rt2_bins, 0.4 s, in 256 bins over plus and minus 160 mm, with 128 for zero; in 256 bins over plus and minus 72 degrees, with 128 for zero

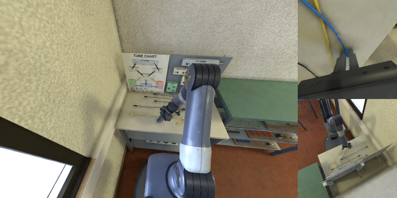R 423 123 776, -18 47 -87, -93 -36 0, 11. Camera 19 162 1486, 66 7 -75, 11 -99 0

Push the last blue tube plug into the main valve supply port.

0 136 118 150 128 128 121 255
